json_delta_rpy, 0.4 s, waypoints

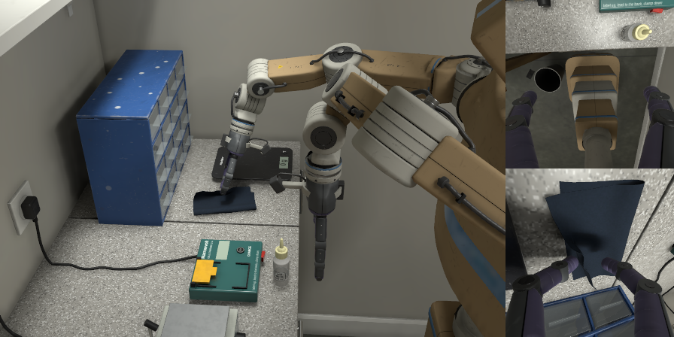R 573 -376 36, 28 37 -89, -14 93 35, 28, tips 0 -22 146, 0 22 147. L 346 15 192, 0 0 -100, 0 -100 0, 126, tips 0 75 146, 0 -74 147. Camera 392 769 836, 8 -84 -54, -100 -8 -2

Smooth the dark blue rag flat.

{"right": {"position": {"x": -6.1, "y": -5.2, "z": 33.5}, "rotation": {"roll": -4.8, "pitch": -0.9, "yaw": 0.0}, "thumb": {"thumb_x": 0.0, "thumb_y": 0.7, "thumb_z": 0.1}, "index": {"index_x": 0.0, "index_y": 0.4, "index_z": -0.1}}, "left": {"position": {"x": -0.1, "y": 0.1, "z": 0.0}, "rotation": {"roll": -0.1, "pitch": -0.1, "yaw": 0.0}}}
